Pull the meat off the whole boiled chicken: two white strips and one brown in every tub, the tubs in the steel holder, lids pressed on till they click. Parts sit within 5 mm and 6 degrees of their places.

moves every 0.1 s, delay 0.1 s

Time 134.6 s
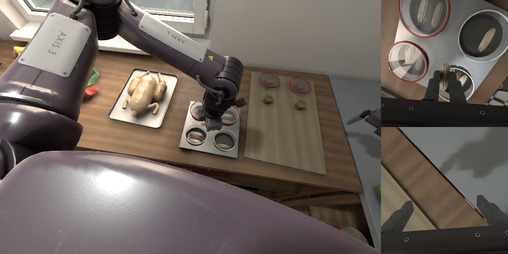C562 R662638317520596519567500426110e627545236 L522644325498598518504518402014e463539329

L533509479500520499500e529507493
L519511490500510499500e519509495
L507511497e511508497
hold
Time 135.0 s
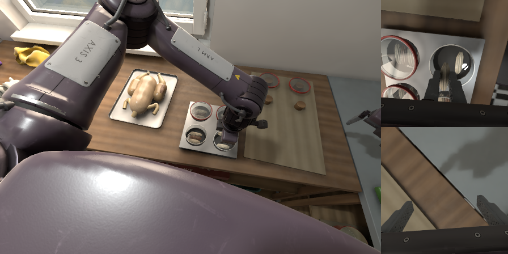C562 R661639317520596519567500426110e626545237 L534648319503598518480518404014e471541327

hold
hold
hold
L500504500
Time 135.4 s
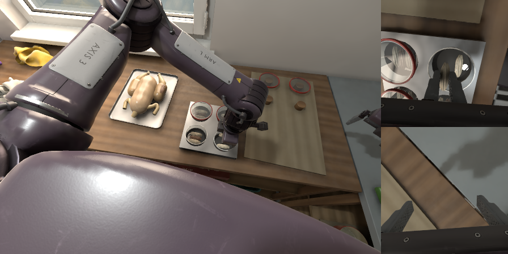C562 R662638317520596519567500426110e627545237 L535649318503598518480518404014e473542327

L500511502
L500518503
L500523504
L500521503
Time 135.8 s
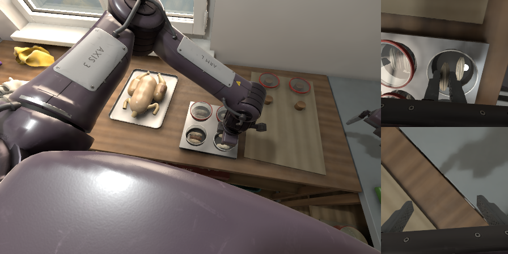C562 R662638317520596519567500426110e626545237 L535655320503598518480518404014e474547327

L500517501
L499511500
L499506500500500500510
L499503499500500500504
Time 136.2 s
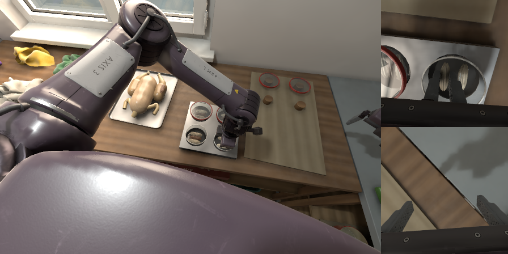C562 R661638317520596519567500426110e626545236 L535662320503598518480518404014e475550326

L499502499
hold
hold
hold
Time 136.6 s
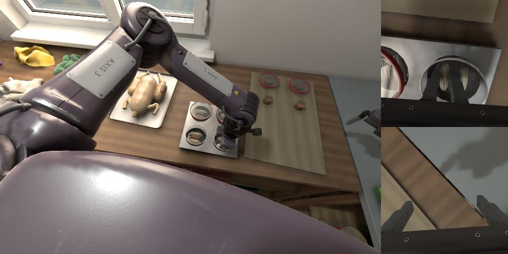C562 R662638317520596519567500426110e626545237 L535663320503598518480518404018e475551326

hold
hold
L498497500
L498491499
Re499501503 L499482499e499487501
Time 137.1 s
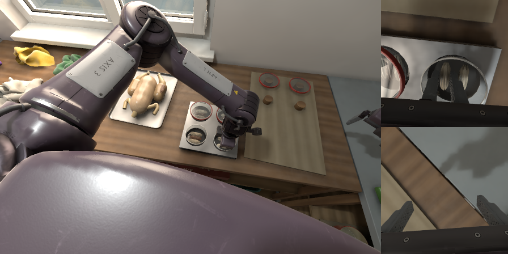C562 R662638317520596519567500426110e626545237 L535662320503598518480518404018e475551326

L498467499e496478501
L494457501500498500504e488473503
L482465512499490499500
L470479525498481499500
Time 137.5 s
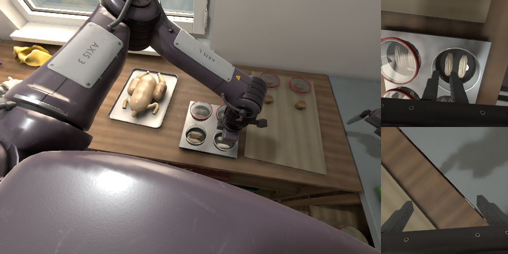C562 R661638317520596519567501426110e626545237 L532646323503598518487518403018e468540328

L461490534497475499500
L457493538498473499500e461497506
L456495538498473499500e460498504
L457495538498472499500e462501502
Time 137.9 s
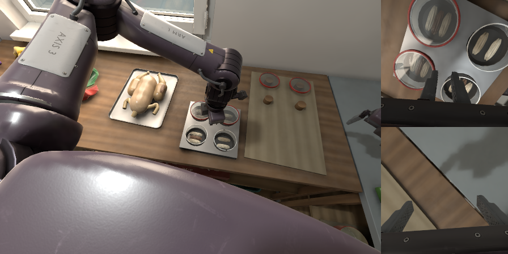C563 R662638317520596519567500426110e627545236 L517643336499599515520515403022e455539330

L457495537498472499500e466502500
L456495538498473499500e468501498
L456495538498473499500e472502497
L457494538499473499500e475501496
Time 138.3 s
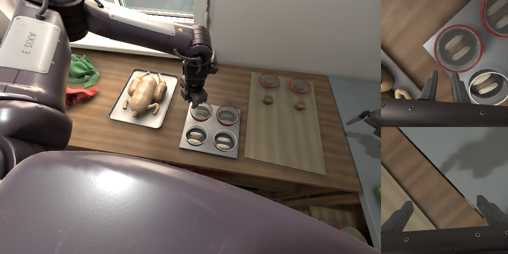C562 R662639317520596519567500426110e627545236 L496641355495599509563510423022e435540330

L457494538499473498500e480502496
L457494538498473499500
L457494537498473499500
L459497536498474499500
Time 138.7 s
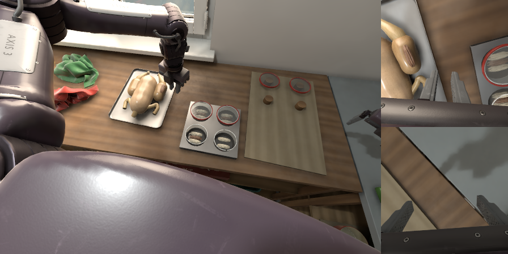C563 R662638316520596519567500426110e627545236 L480638370494600505586507450022e428540328

L465507530499478499500
L474516522500483499500
L485519512500491500500
L494518503
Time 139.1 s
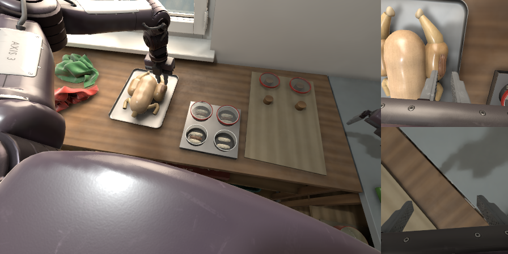C563 R662638316520596519567500426110e627545236 L466644382495600501598505479022e427545328

L499511499e506504503
Le505499502
hold
L499499499
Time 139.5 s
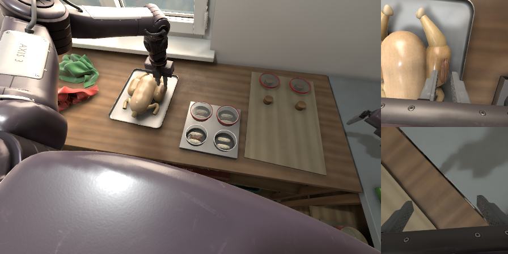C563 R662638316520596519567500426110e627545236 L466647382495600501598506479022e427546328

L499500500
L499504499
L499509498
L498512498
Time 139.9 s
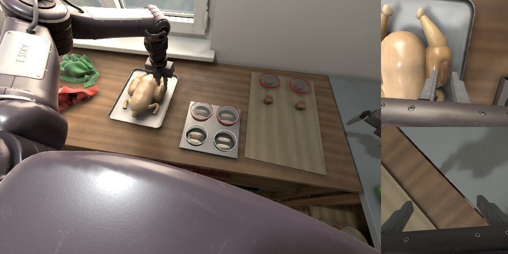C563 R662638316520596519567500426110e627545236 L466648382495600501598506479022e428546328

L498512499
L499508500
L499505499500500499487
hold
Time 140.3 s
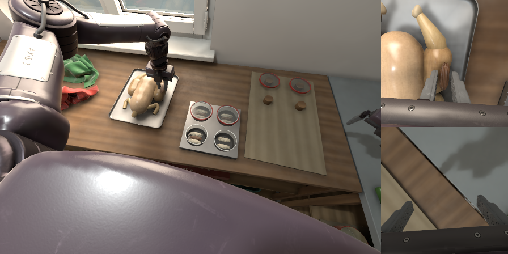C563 R662638316520596519567500426110e627545236 L466653382495600501598506479022e429549329

L499501499
L499500499
hold
hold
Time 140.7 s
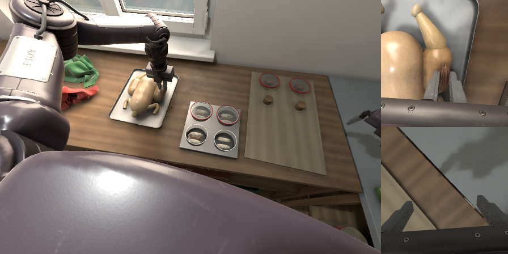C563 R662638316520596519567500426110e627545236 L466653382495600501598505479015e428549329

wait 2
L499499499
L499496499
L499492499
L499481499
L500472497
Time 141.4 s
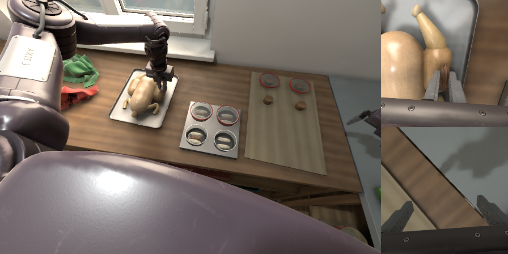C563 R662638316520596519567500426110e627545236 L466651382495600501598505479014e427547328

L504466493500503500500
L512466487500508500500
L524480475499516500500e504486500
L535496464499523500500e512492503
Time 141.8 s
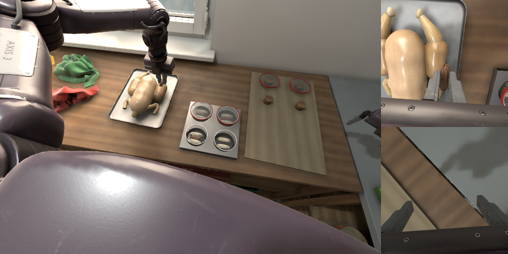C563 R662638316520596519567500426110e627545236 L470637379496600502595505470014e425541327

L541504459499527500500e514498504
L542504458499528500500e519499505
L542505458499528499500e521498505
L542504458499528499500
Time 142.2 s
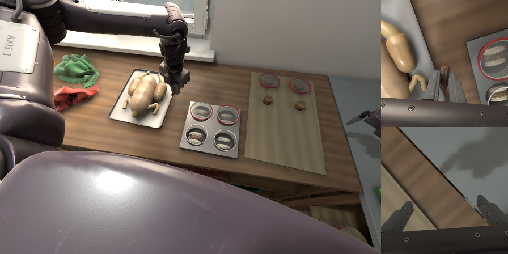C563 R662638316520596519567500426110e627545236 L485639363496600502579505439014e429540328

L541504457499528499500
L541504457499528499500
L541505458499528499500
L542505458498528499500e542499501
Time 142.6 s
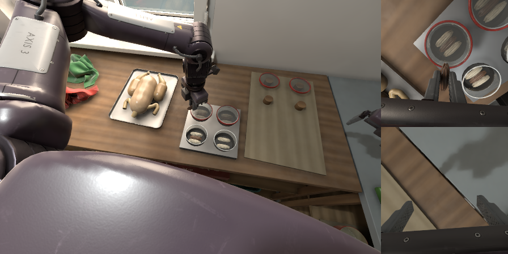C562 R662638317520596519567500426110e627545236 L507641343498600502541503409014e444540331

L542504458499527500500e544499499
L541504459499527499500e545503496
L538506460499527499500
L534507465499525499500
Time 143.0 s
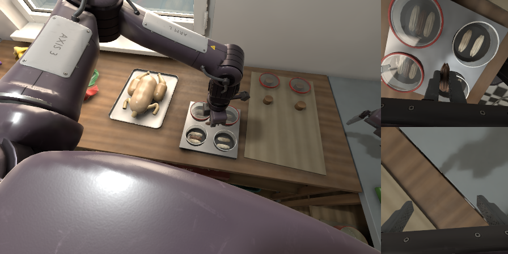C562 R662638317520596519567500426110e626545236 L525644325499600501500501400014e462540330

L522510476499516499500
L510512488500506499500
L503508496
L499502499500500500500
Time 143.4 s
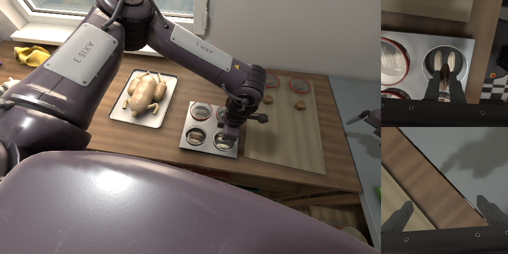C562 R661638317520596519567500426110e626545237 L534648317500600500480500402014e469543328

hold
L499499499
L499501499
L499508500
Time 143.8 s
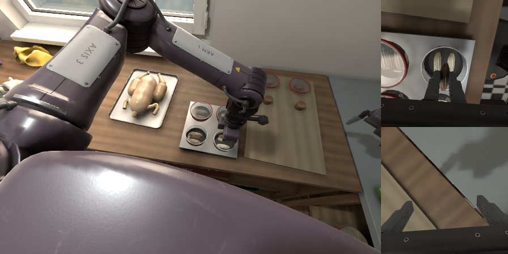C562 R662638317520596519567500426110e627545236 L534648316500600500480500402014e470543328

L499515501
L499521500
L499523500
L499517499e507510498
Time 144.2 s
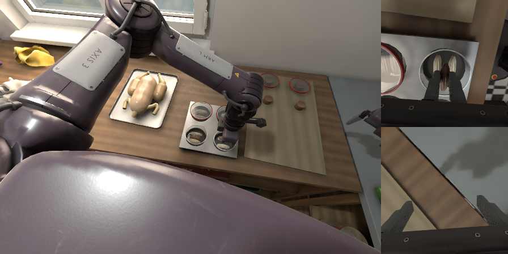C562 R662638317520596519567500426110e626545236 L534656316500600500480500402014e472549327

L498510499500500500510e506504498
L499505499500500499504
hold
L498500500
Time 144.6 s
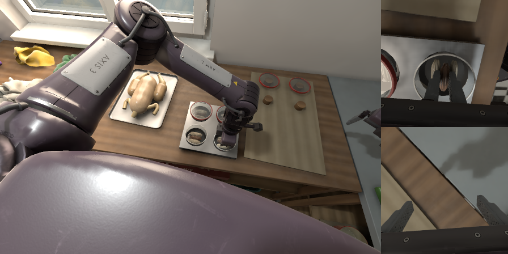C562 R662639317520596519567500426110e626545237 L534661316500600500480500402018e473550327

hold
hold
hold
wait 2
L499495501
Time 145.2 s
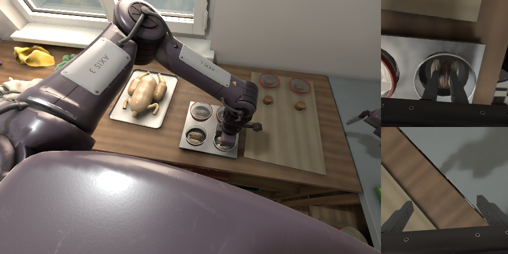C562 R662639317520596519567500426110e626545236 L534661316500600500480500402018e473550327

L500492504
L501495507
L501501509
L500506506
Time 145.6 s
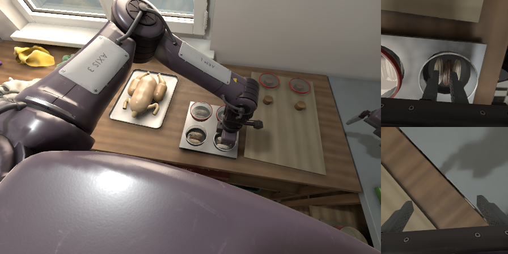C562 R662638317520596519567500426110e626545237 L535659318500600500480500402018e472549327

L499508501
L499506499
L499501499
L498495499
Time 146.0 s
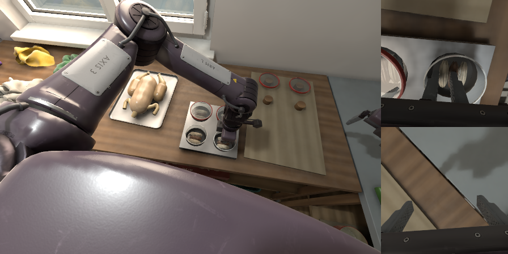C562 R662638317520596519567500426110e627545237 L535661320500600500480500402018e473551327

L498486499
L499470499
L498458502500499500540e494475501
L490460516501493498540
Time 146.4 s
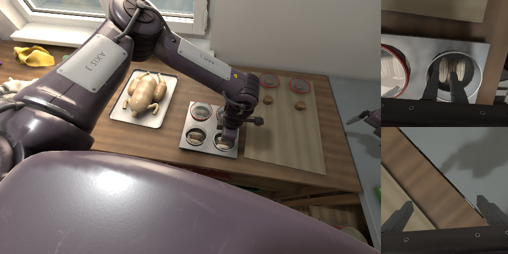C563 R661639317520596519567500426110e626545236 L535655320500600500480500402018e471547328

L483467532501487496540
L478475544500483495540
L476480549500480495540
L475482551500480494540
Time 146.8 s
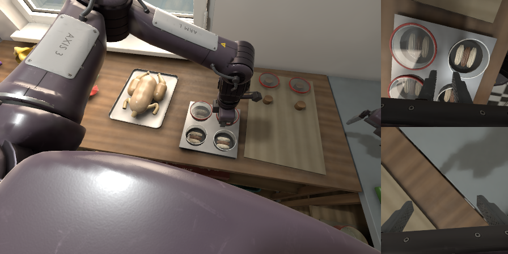C562 R662638317520596519567500426110e627545237 L528639335506600502501502400041e454538331

L476482550501480494540e469494500
L477483546501481494540
L479484541501483495533
L484488531501488497500
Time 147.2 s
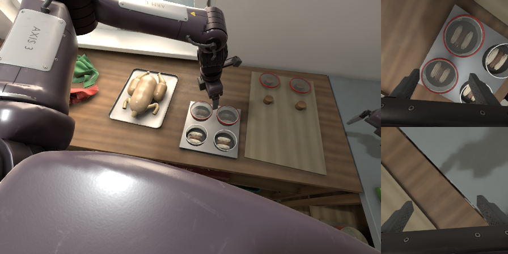C563 R662638316520596519567500426110e627545236 L518631356514599505531501405099e441536330

L490493518500493498500
L495497507
L498499502
hold
